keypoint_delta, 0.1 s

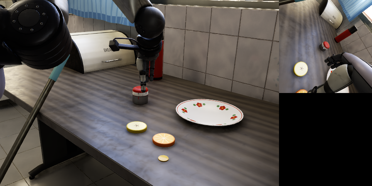R 13 237 736, 0 100 0, 2 0 100, 77, tips 13 -5 104, 18 84 105, 3 84 105, -10 84 102. Camera 1156, 0 34 94, 100 -1 0

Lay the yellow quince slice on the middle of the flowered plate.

R490558525496500496505500505t500500500i500500500m500500500r500500500
